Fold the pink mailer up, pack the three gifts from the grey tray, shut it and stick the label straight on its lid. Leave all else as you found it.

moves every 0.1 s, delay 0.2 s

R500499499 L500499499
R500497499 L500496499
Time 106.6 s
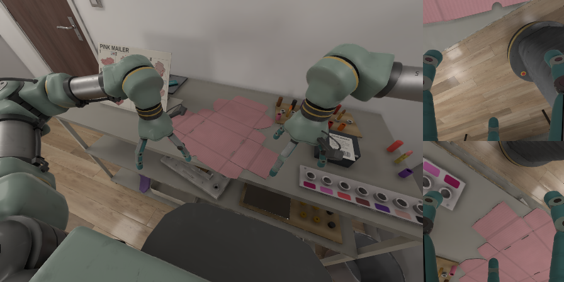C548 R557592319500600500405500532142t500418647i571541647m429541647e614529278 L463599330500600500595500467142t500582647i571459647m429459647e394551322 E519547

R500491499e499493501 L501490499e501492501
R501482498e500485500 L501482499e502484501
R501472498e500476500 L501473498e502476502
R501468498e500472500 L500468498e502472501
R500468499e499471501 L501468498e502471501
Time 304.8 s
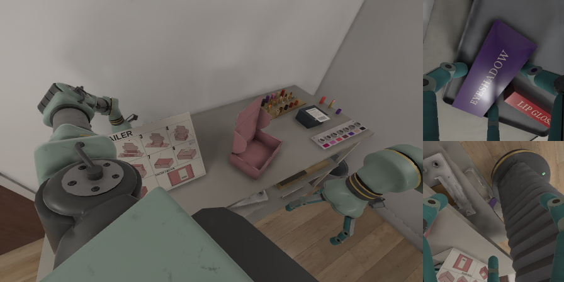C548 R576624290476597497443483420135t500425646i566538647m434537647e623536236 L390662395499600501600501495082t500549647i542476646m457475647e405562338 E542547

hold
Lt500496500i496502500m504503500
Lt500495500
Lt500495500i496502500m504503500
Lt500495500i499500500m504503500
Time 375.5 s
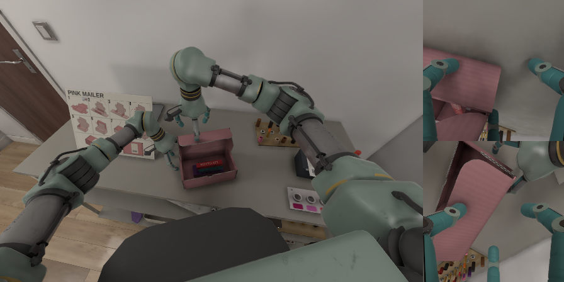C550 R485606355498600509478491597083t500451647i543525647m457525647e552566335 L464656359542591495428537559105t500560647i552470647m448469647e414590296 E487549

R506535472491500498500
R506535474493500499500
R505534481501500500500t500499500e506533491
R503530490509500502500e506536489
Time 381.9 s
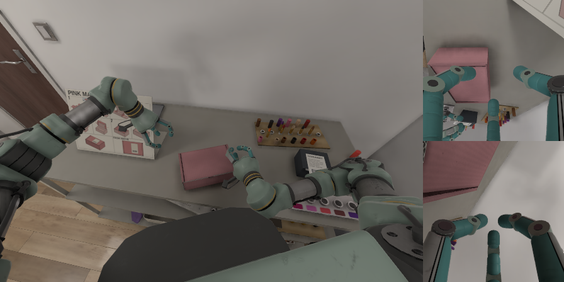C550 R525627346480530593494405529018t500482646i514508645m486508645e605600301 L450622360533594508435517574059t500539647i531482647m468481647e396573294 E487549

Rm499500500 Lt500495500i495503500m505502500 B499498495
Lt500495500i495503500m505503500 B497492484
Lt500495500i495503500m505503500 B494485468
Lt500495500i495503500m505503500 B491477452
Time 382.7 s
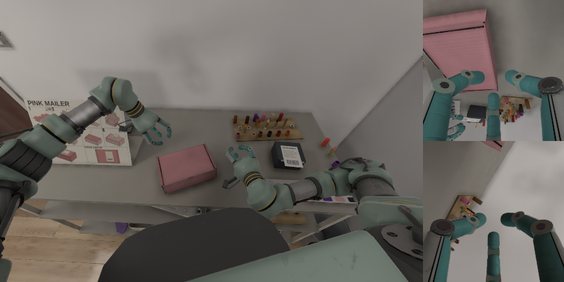C550 R526627345480530593494405529025t500480647i518510646m482510647e603600304 L451622360534594508435517574032t500526647i519489647m480488647e394573291 E487549

Lt500495500i495503500m505503500 B486467427
Lt500495500i495503500m505503500 B487470435
Lt500495500i495503500m505503500 B489475447
Lt500495500i495503499m505503499 B493482461
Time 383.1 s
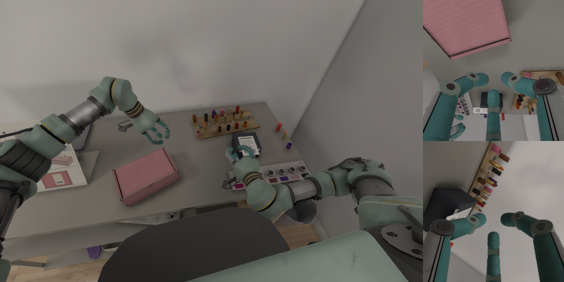C550 R524627345480530593494404529025t500480647i518510646m482510647e601600304 L450622360533594508435517574019t500520647i513492647m485492647e392573291 E487549

Lt500495500i494503499m505503499 B497490478
Lt500495500i495503500m505503500
Lt500495500i496503500m504502500
Lt500495500i497502500m504502500
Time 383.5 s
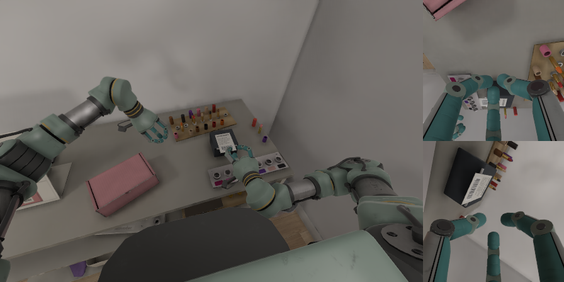C549 R523627346479530593494404529025t500480647i518510646m482510647e602601302 L449622360533594508435517574006t500514647i507495647m491495646e394573294 E487549

Lt500495500m504502499
Lt500495500
Lt500498499i495502498m504502498
Lt500496497i492504496m507504496
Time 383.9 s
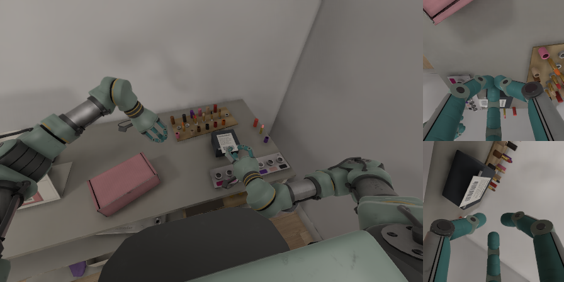C550 R525627346480530593494405529025t500480647i518510646m482510647e606600301 L451622360534594508435517574000t500509647i506497648m493496647e397573294 E487549

Lt500496497
Li493504496m507504497
hold
hold
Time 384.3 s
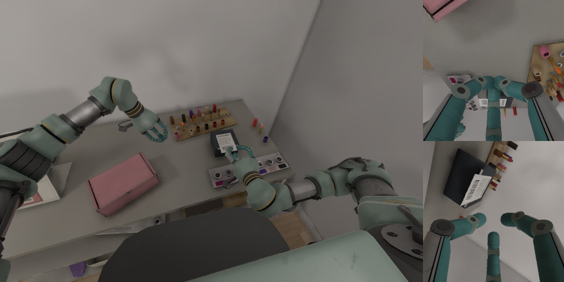C550 R525627346480530593494404529025t500480647i518510646m482510647e605600301 L450622360533594508435517574000t500508647i506497648m493497647e396573294 E487549

hold
R499519505 Li494503496
R498539512e492507501 Lm506503496
R497554520e487509503
R495551525501501500500e484508507
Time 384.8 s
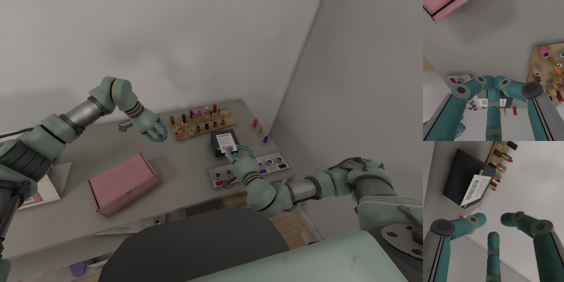C550 R525628346480529593494404529025t500480647i518510646m482510647e605600301 L450622360533594508435517574000t500509647i506497648m493497648e396573294 E487549

R494535529
R494518529 Lm505503497
R495504526
R495499520 Li495503497
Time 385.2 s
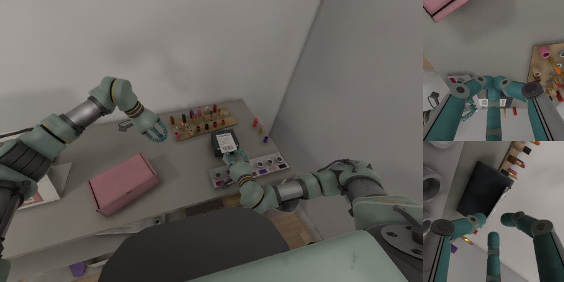C550 R523645354481529594494404528025t500480647i518510646m482510647e600604303 L450622360533594508435517574000t500508647i506497647m493497647e396573294 E487549

R497498512
hold
hold
R500499499t500504500i497498500m504498500
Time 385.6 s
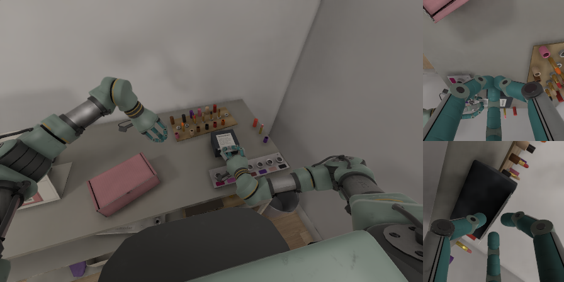C550 R522647362481529594494404528025t500480647i518510646m482510647e598603305 L450622360533594508435517574000t500508647i506497647m493497647e396573294 E487549

Rt500505500i496498500m505497500
Rt500505500i496498500
Rt500503499i496497499m505497498
Rt500510495i487492493m513492492
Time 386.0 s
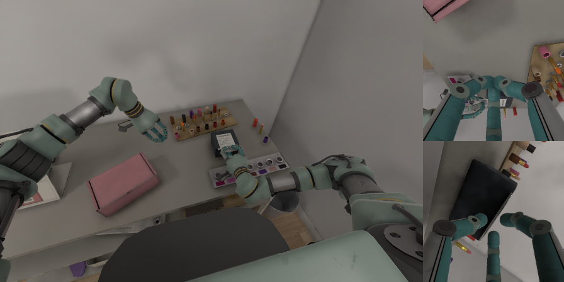C550 R522647363481529594494404528019t500483647i516509646m485509647e598603306 L450622360533594508435517574000t500508647i506497647m493497647e396573294 E487549

Rt500500501i499500500m499500500
Rt500498502m497502502
Rt500496502i506503503m493504504
Ri503501502m497502502
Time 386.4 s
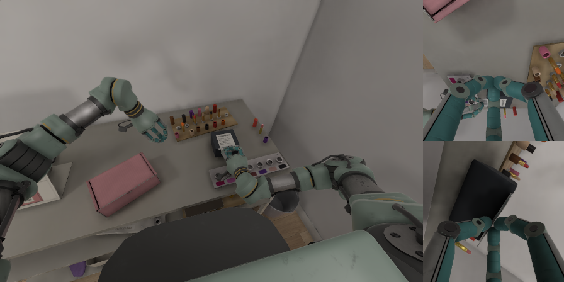C550 R522647363481529594494404528003t500489645i508505643m493505643e598603306 L450622360533594508435517574000t500508647i506497647m493497647e396573294 E487549

Lm504503497
Rt500505500i497498500m504498500
Ri495497500m505497500
Rt500505500
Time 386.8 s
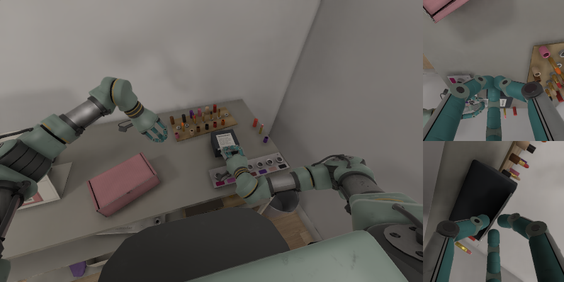C550 R522647363481529594494404528014t500485647i513507647m487508647e598603306 L450622360533594508435517574000t500508647i506497647m493497647e396573294 E487549

Rt500505500i495497500m505497500
Rt500503500i495497500m505497500 Li496503497
Rt500500499i494497499m505497499
Rt500504498i495497497m505497497
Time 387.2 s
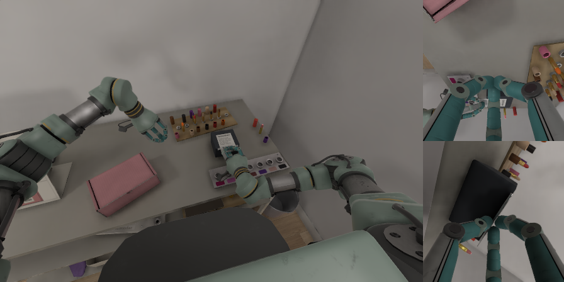C550 R522647363481529594494404528004t500490647i509505648m492505648e598603306 L450622360533594508435517574000t500508647i506497647m493497647e396573294 E487549

Rt500505497m505497496
Rt500506498i495496496m505496496
Lt500497498
Ri495496497
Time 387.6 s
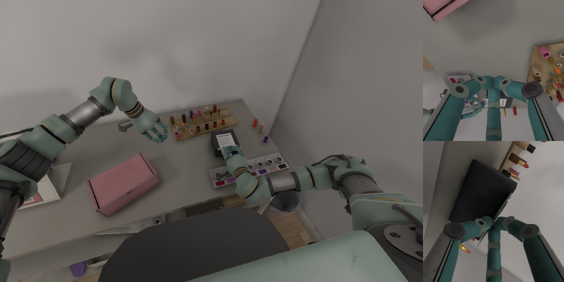C550 R522647363481529594494404528002t500491647i507505647m493505647e598603306 L450622360533594508435517574000t500508646i506497647m493497647e396573294 E487549

Rt500505498
hold
hold
R502496488e503499500
R504492477
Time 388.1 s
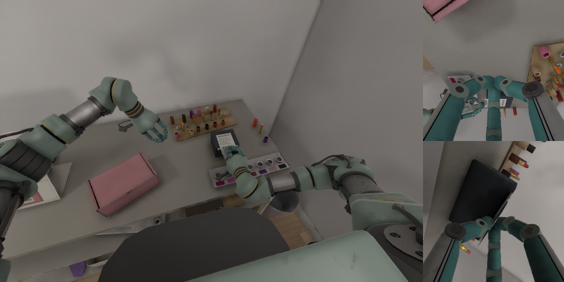C550 R522647363481529594494404528001t500491647i507505647m493505647e598603306 L450622360533594508435517574000t500509646i506497647m493497647e396573294 E487549

R506487469
R507479469
R505472477
R503469484e508492499
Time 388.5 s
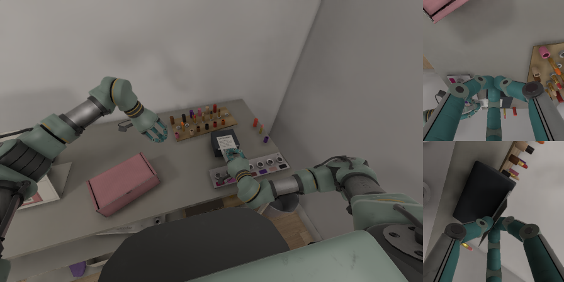C550 R523645357481529594494404529000t500491647i506505647m494504647e600603303 L450622360534594508435517574000t500509646i506497647m493497647e396573293 E487549

R501465490e506490503
R500464494e505489505
R501464494e505490505
R501465495
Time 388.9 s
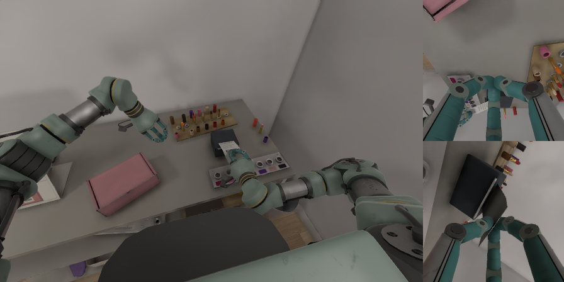C549 R524636351481529594494404528000t500491647i506505647m494504647e603601302 L450622360533594508435517574000t500509646i506497647m493497647e396573294 E487549

R501469495
R500476496
R500485497
hold
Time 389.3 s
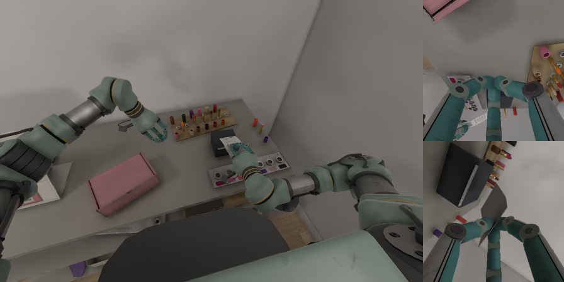C550 R525624349481529594494404528000t500491647i506505647m494504647e605598303 L450622360533594508435517574000t500509646i506497647m493497647e396573294 E487549

hold
hold
B500500501
B501499508
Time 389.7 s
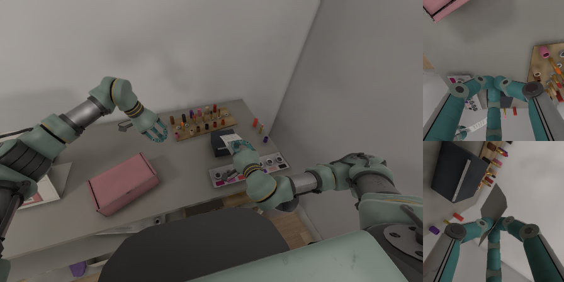C550 R525620349481529594494404528000t500491647i506505647m494504647e605598303 L450622360533594508435517574000t500509646i506497647m493497647e396573294 E487549

B502498522
R499499499 B503497539
B504496554
B505495565
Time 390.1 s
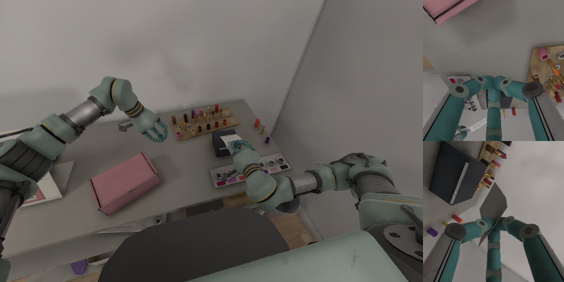C549 R525620349481529594494404528000t500491647i506505647m494504647e605598304 L450622360533594508435517574000t500509646i506497647m493497647e396573294 E487549

B506495573
B506494577
B506494577
B506494572
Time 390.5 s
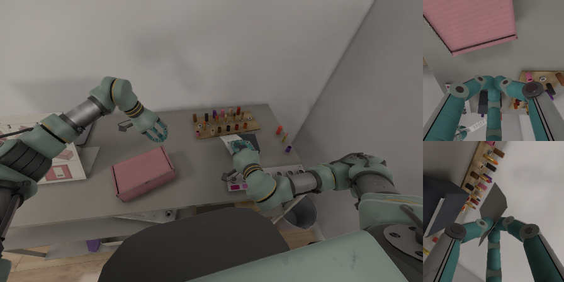C550 R525620349481529594494404528000t500491647i506505647m494504647e605598304 L450622360533594508435517574000t500509646i506497647m493497647e396573294 E487549

B506496564
B504496552
B503497538
B501498522
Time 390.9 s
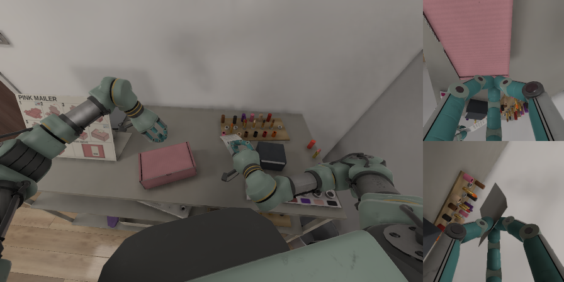C550 R525620349481529594494404528000t500491647i506505647m494504647e605598303 L450622360534594508435517574000t500509646i506497647m493497647e396573294 E487549

hold
hold
hold
hold
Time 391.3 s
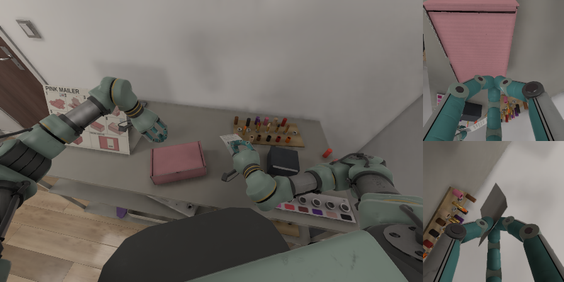C550 R525620349481529594494404528000t500491647i506505647m494504647e605598303 L450622360534594508435517574000t500509646i506497647m493497647e396573294 E487549

hold
R481501497 L499501498
R462504495499500500500 L499503497
R445506493498500500500e442535513 L498506496
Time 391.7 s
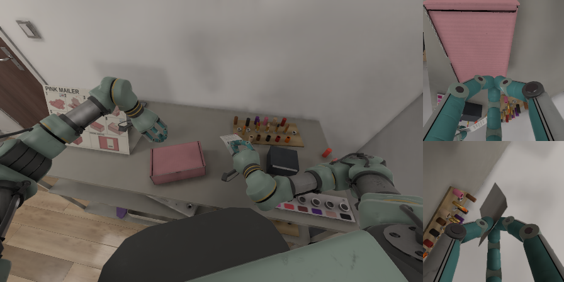C550 R525620349481529594494404528000t500491647i506505647m494504647e605598304 L450622360533594508435517574000t500509646i506497647m493497647e396573294 E487549

R442507493e438532512 L497507497
R441506493498500499500e437529509 L497507497
R442507492e438526504 L498506497
R443506492498500499500e439522502 L499505496500501500500
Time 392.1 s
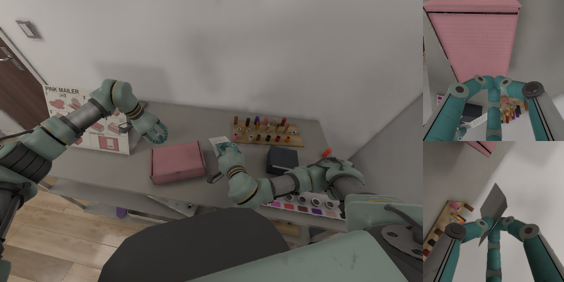C550 R510623348481530593494405530000t500491647i506505647m494504647e589608307 L450624360533594508435517574000t500509646i506497647m493497647e396574293 E487549

R444507492e440517500 L500505496
R444506493e441513499
R445507493498500500500e444509498
R453505494 L500499499
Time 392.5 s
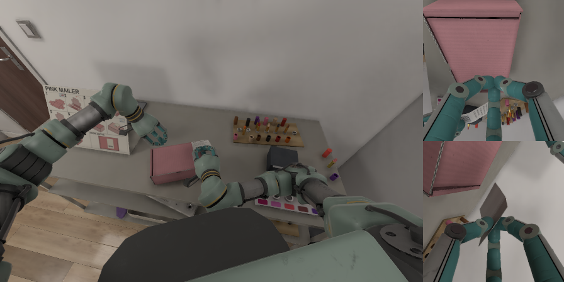C550 R490625345481532593493405532000t500491647i506505647m494504647e568617307 L450627359534594507436517575000t500509646i506497647m493497647e396575293 E487549

R464504495
R480501497
hold
R499499499
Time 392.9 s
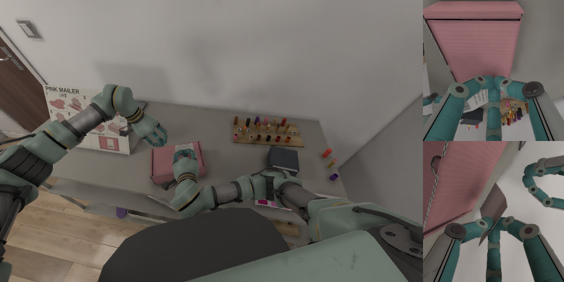C550 R473628344482534592493406533000t500491647i506505647m494504647e551620306 L450627359534594507436517575000t500509646i506497647m493497647e396576292 E487549

hold
hold
R500506499500499500500 L511505503
R500513499 L521511507
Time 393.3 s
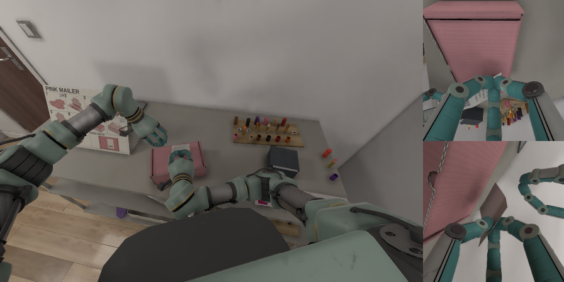C550 R471629344482534592493406533000t500491647i506505647m494504647e549620305 L449627359534594507436517575000t500509646i506497647m493497647e396576292 E487549

R500520500e503497504 L531517511
R500520501499499500500 L532518512
R500515502492499498500 L531520511
R499509503485499497500 L527522509
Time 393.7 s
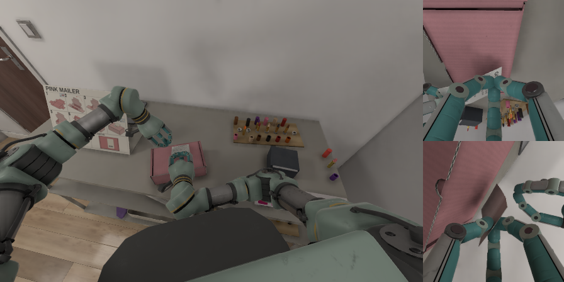C550 R471632344481534592493406533000t500491647i506505647m494504647e550620305 L455631361534594507436517575000t500509646i506497647m493497647e401578295 E487549

R499503503479500496500 L521521505
R499502503478500495500e493495505 L514519502
R499501503481500495500 L508515500
R499500503485500496500 L504513499
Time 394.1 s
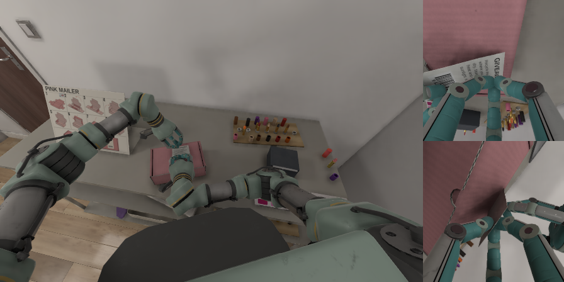C550 R470637345481547586490412546000t500491647i506505647m494504647e549620306 L464638364534594507436518575000t500509646i506497647m493497647e410581298 E487549

R499499501491500498500 L501512499
R500499500 L500511499
Lt500494498i492505496m508505496
Lt500489495i485510490m516509490
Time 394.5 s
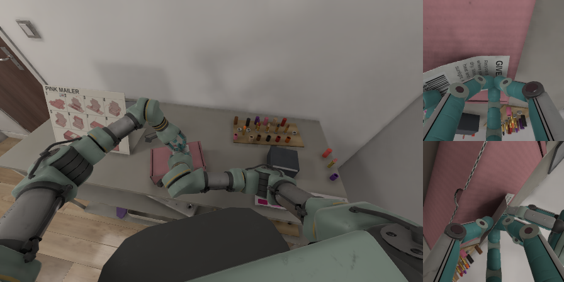C550 R470638346484564575486423562000t500491647i506505647m494504647e546619307 L466643365534594507436517575000t500508646i506497647m493497647e412584299 E487549

Rt500501498i500499498m501499498 L501507498t500484492i479513485m522512485
Rt500493499i507503499m494503499
Rt500488500i511506500m489506500
Rt500489500i510506501m489506501
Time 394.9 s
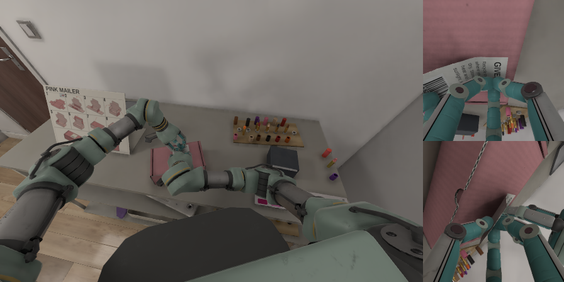C549 R470638346484564575486423563001t500491647i507505647m493505647e546619308 L466644366534594508436517575000t500506645i505496646m494497647e412584299 E487549

R501498498t500492499i507504501
Rt500496499 Li479514485m522513484
hold
hold
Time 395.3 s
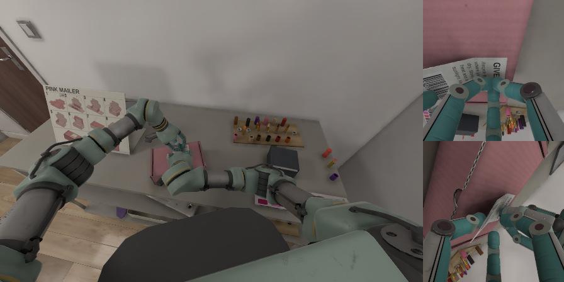C549 R470638346484564575486423563024t500478647i517510647m483510647e546618307 L466644366534594508436517575000t500505645i504496646m494497647e412584299 E487549

hold
Rt500501499
hold
Rt500502500
R501497496t500502500
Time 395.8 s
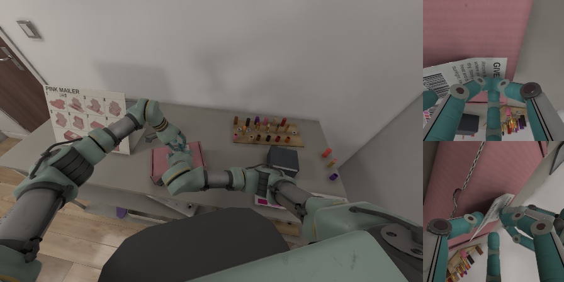C549 R470638346484564575486423563028t500476647i518511647m482511647e546618308 L466644366534594508436517575000t500505645i504496646m493497647e412584299 E487549

R502496493
R503495490
R504495486t500502499
R504494481
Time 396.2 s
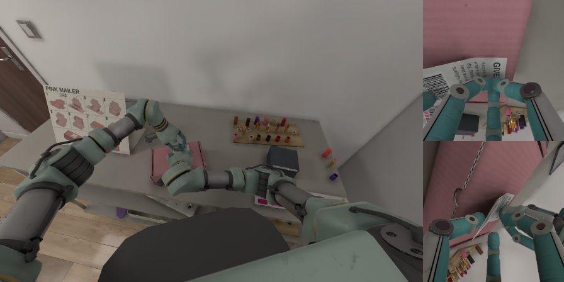C549 R470638346484564575486423563027t500478647i518511647m482511647e546619307 L466644366534594508436517575000t500505645i504496646m493497647e412584299 E487549

R504493480e498508490
R503494485
R501496492
hold
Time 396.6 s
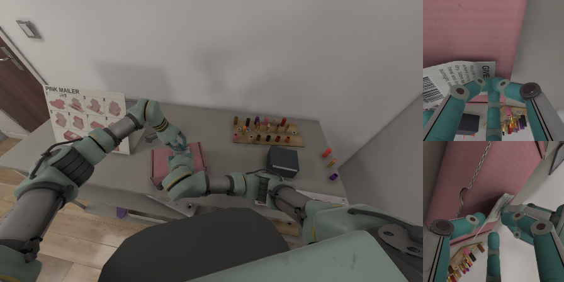C549 R471637341484564575486423563026t500479647i518511647m482511647e546622304 L466644365534594508436517575000t500505645i503495646m493497647e412585299 E487549

hold
hold
hold
L500498498
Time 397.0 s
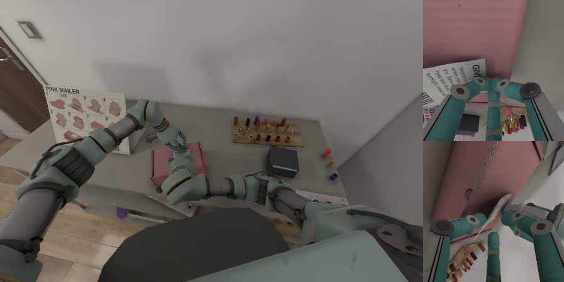C549 R471636339484564575486423563025t500480646i518511647m482511647e546623303 L466644366534594508436517575000t500505645i504495647m493497647e413585299 E487549

L501491497
R500499501t500499501 L501488497
R500499503 L502486496t500488493i482512487m520511487
R500499504 L501490495t500486492i480513485m522512485
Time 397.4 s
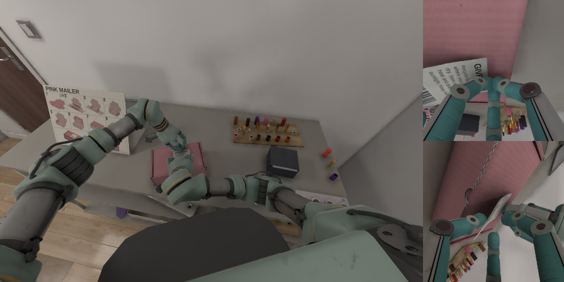C550 R471636339484564575486423563025t500480646i518511647m482511647e546623302 L466643365534594507436517575000t500506646i504496647m493497647e412584299 E487549

R500500504 L501494495t500485491i479514484m523512484
R500500505 L501497496
R500500505 L501499496
R500500506 L501499496
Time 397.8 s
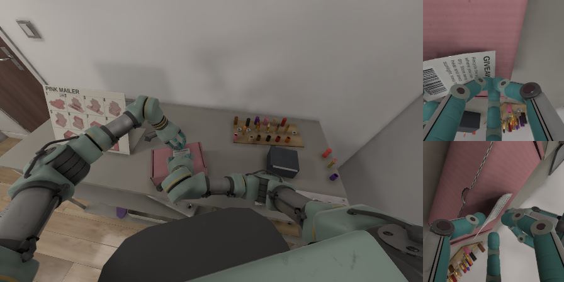C550 R471637341484564575486423563026t500479647i518511647m482511647e546622303 L467640364534594507436517575000t500506646i504496647m494497647e411583299 E487549

R499500505 L501499496t500488493i482512487m520510487
R499500505 Lt500495497i491507494m511506494
R500500504 Lt500499499i496504497m505503497
R500500503 Li496504497
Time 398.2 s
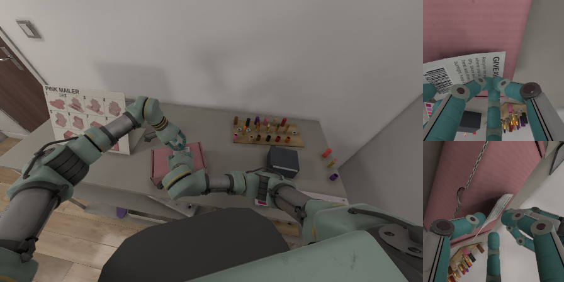C550 R471637343484564575486423563026t500479647i518511647m482511647e546621305 L467640363534594507436517575000t500506646i504496647m493497647e410583298 E487549

Lt500498498i496504497
Rt500500499
hold
Lm505502497
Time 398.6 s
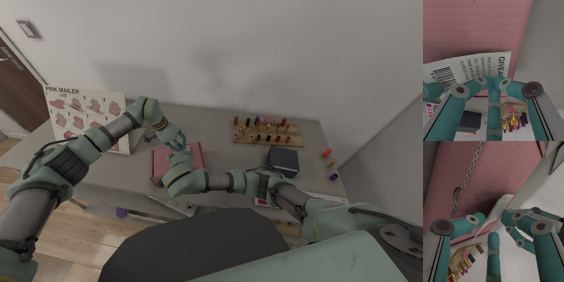C550 R470637344484564575486423563026t500479647i518511647m482511647e546620306 L467640363534594507436517575000t500509646i506497647m493498647e410583298 E487549

hold
L501500499
L501504499
Rt500501501 L501510498
L500514498
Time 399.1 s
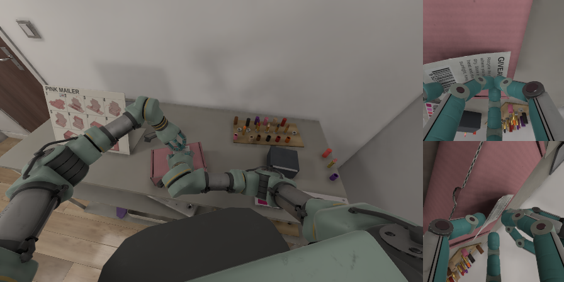C550 R470637344484564575486423563026t500479646i518511647m482511647e546620306 L467640363534594507436517575000t500509646i505497647m493498647e410583298 E487549

L500514498
hold
L501507498t500492496i489508492m513506492
Lt500486493i482512487m520511486
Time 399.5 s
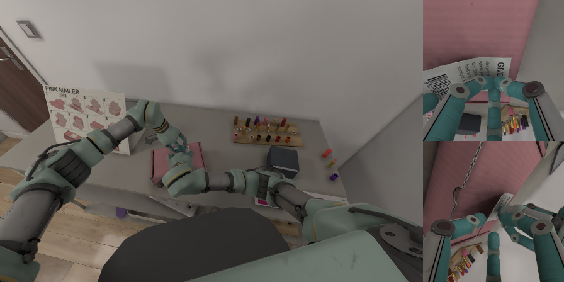C550 R470637344484564575486423563026t500480647i518511647m482511647e546620306 L467644363534594508436517575000t500508645i505497647m492498647e411585298 E487549

Rt500500499 Lt500485492i480513485m522512484
Lt500485492
hold
R501498498
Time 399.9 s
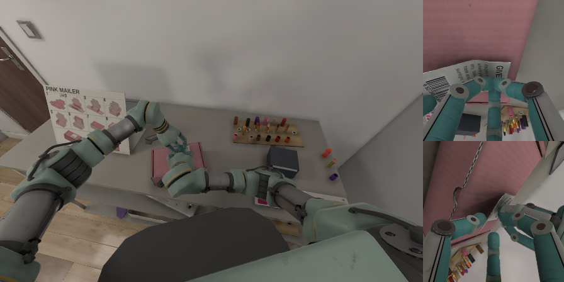C549 R470637344484564575486423563025t500480647i518511647m482511647e546620306 L467644364534594508436517575000t500506645i504496646m493498647e411585298 E487549

Li480514485m523511484
R501498497
hold
R501499498
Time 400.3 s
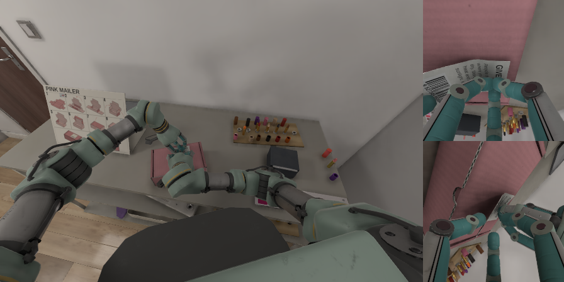C549 R470637344484564575486423563026t500479646i518511647m482511647e547620306 L467644364534594508436517575000t500506645i504496646m493498647e411585298 E487549

R501499498
hold
R501499498
R501499498
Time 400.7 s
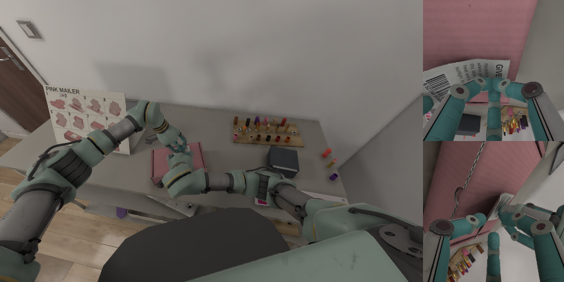C549 R470637344484564575486423563026t500479646i518511647m482511647e546620306 L467644364534594508436517575000t500506645i504496646m493498647e411585298 E487549

R501499497
hold
R501499497
hold
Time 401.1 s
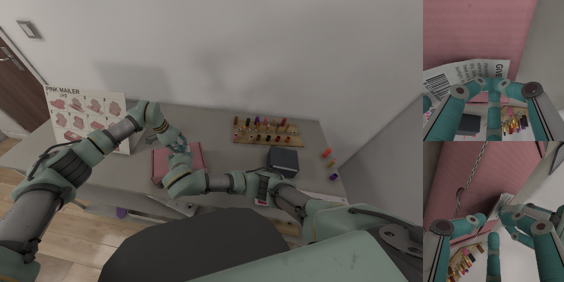C549 R471637343484564575486423563026t500479646i518511647m482511647e546621305 L467644364534594508436517575000t500506645i504496646m493498647e411585298 E487549

R502498498
hold
hold
R501499499
